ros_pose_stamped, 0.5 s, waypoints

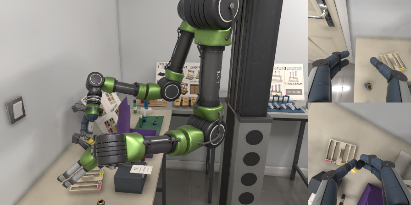R 557 -9 1026, 32 7 -95, 43 -90 8, 9, tips 0 -14 145, 12 10 145, -12 14 146. L 503 329 1069, 75 -14 -64, -17 -98 0, 49, tips 0 34 145, 12 -32 147, -12 -33 146. Base. Camera 216 977 1531, 4 -94 -34, -100 -3 -2
right_pose: {position: {x: 0.5573, y: -0.0093, z: 1.0265}, orientation: {x: 0.960, y: 0.227, z: 0.165, w: 0.001}}
right_gripper: {position: 0.0088}
right_thumb: {thumb_x: 0.0000, thumb_y: -0.0138, thumb_z: 0.1445}
right_index: {index_x: 0.0115, index_y: 0.0098, index_z: 0.1452}
right_middle: {middle_x: -0.0115, middle_y: 0.0143, middle_z: 0.1460}
left_pose: {position: {x: 0.5026, y: 0.3293, z: 1.0690}, orientation: {x: 0.903, y: -0.079, z: 0.421, w: 0.038}}
left_gripper: {position: 0.0492}
left_thumb: {thumb_x: 0.0000, thumb_y: 0.0337, thumb_z: 0.1455}
left_index: {index_x: 0.0115, index_y: -0.0323, index_z: 0.1466}
left_middle: {middle_x: -0.0115, middle_y: -0.0328, middle_z: 0.1463}
base: {forward: 0.0000, left: 0.0000, turn_left: 0.000}

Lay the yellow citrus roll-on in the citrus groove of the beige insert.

right_pose: {position: {x: 0.5701, y: 0.0651, z: 0.9590}, orientation: {x: 0.966, y: 0.250, z: 0.050, w: 0.033}}
right_gripper: {position: 0.0000}
right_thumb: {thumb_x: 0.0000, thumb_y: -0.0078, thumb_z: 0.1425}
right_index: {index_x: 0.0115, index_y: 0.0084, index_z: 0.1447}
right_middle: {middle_x: -0.0115, middle_y: 0.0057, middle_z: 0.1425}
left_pose: {position: {x: 0.5026, y: 0.3296, z: 1.0688}, orientation: {x: 0.903, y: -0.079, z: 0.421, w: 0.038}}
left_gripper: {position: 0.0497}
left_thumb: {thumb_x: 0.0000, thumb_y: 0.0340, thumb_z: 0.1455}
left_index: {index_x: 0.0115, index_y: -0.0318, index_z: 0.1461}
left_middle: {middle_x: -0.0115, middle_y: -0.0325, middle_z: 0.1463}
